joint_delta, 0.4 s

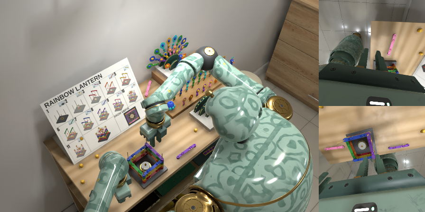R joints 119 6 -94 102 -107 102 -109, 412 42 173, 0 0 -100, -14 -99 0, 22. L joints 95 70 -75 137 133 -119 -4, 379 277 130, 0 0 -100, 94 -35 0, 22. Torso joints 219. Base. Camera -29 555 1166, 42 -50 -76, -77 -64 0

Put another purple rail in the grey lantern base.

R499502500502500499500500 L502497499499502498503500 B504462532
